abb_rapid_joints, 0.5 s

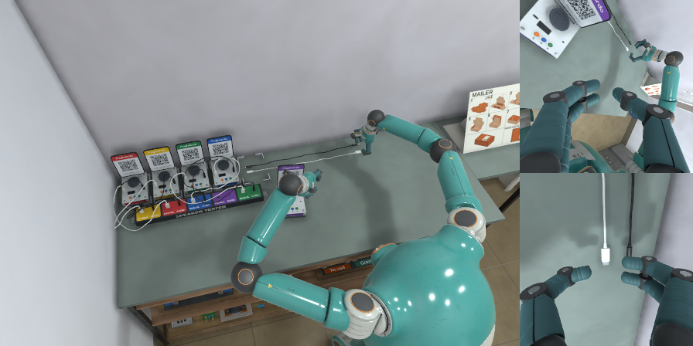R joints 90 64 -74 58 -92 73 -145, 648 -419 55, 17 -6 -98, 92 -34 18, 38, tips 0 -28 130, 12 27 131, -12 27 131. L joints 96 64 -48 109 -75 65 -10, 492 28 300, 18 -67 -72, 13 -71 69, 17, tips 0 18 145, 12 -17 146, -12 -17 146. Torso joints 435. Base. Camera -23 612 1388, 49 -33 -80, -57 -82 -1
T_ROB_R: MoveAbsJ [89.9,64.3,-74.0,57.6,-91.7,73.0,-145.3], vmax, fine, tool0;
T_ROB_R: g_MoveTo 37.9;
T_ROB_R: Set_thumb [0.0,-28.0,129.7];
T_ROB_R: Set_index [11.5,27.2,130.8];
T_ROB_R: Set_middle [-11.5,26.8,130.7];
T_ROB_L: MoveAbsJ [96.4,64.4,-48.0,109.3,-75.3,65.5,-10.0], vmax, fine, tool0;
T_ROB_L: g_MoveTo 17.3;
T_ROB_L: Set_thumb [0.0,17.6,145.2];
T_ROB_L: Set_index [11.5,-16.8,146.4];
T_ROB_L: Set_middle [-11.5,-16.8,146.2];
Set_torso [435.1];
Set_base [0.0,0.0,0.0];

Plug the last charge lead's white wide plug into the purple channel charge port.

T_ROB_R: MoveAbsJ [88.7,62.1,-74.3,52.8,-92.1,71.3,-148.1], vmax, fine, tool0;
T_ROB_R: g_MoveTo 37.5;
T_ROB_R: Set_thumb [0.0,-28.1,129.8];
T_ROB_R: Set_index [11.5,27.3,130.7];
T_ROB_R: Set_middle [-11.5,27.2,130.6];
T_ROB_L: MoveAbsJ [96.5,63.6,-48.5,109.9,-76.4,64.9,-9.0], vmax, fine, tool0;
T_ROB_L: g_MoveTo 17.6;
T_ROB_L: Set_thumb [0.0,18.0,145.0];
T_ROB_L: Set_index [11.5,-16.5,146.5];
T_ROB_L: Set_middle [-11.5,-17.1,146.4];
